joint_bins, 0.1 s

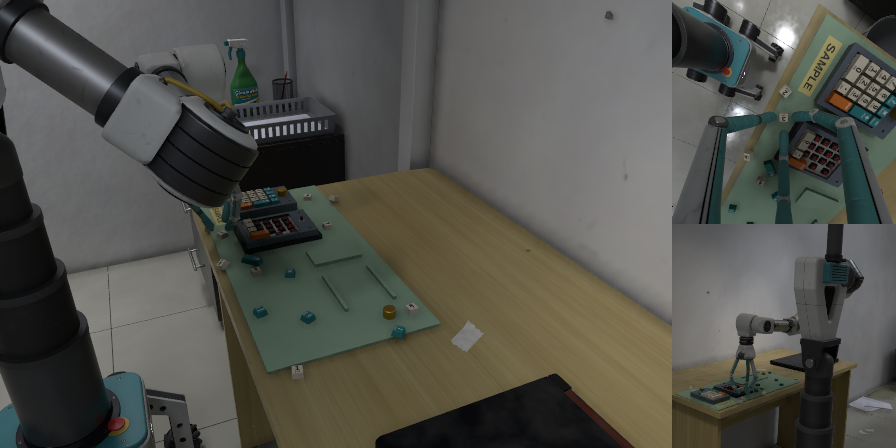R joints 51 30 -88 127 51 -95 96, 358 -3 39, 0 1 -100, 100 -3 0, 27, tips 0 -20 199, 17 10 200, -17 10 200. Torso joints 401. Base. Camera 222 -960 528, 32 82 -47, 93 -37 -2

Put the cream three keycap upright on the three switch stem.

128 128 128 127 128 128 127 40 128 128 128 128 128 128 128 128 128 128 128 128 128
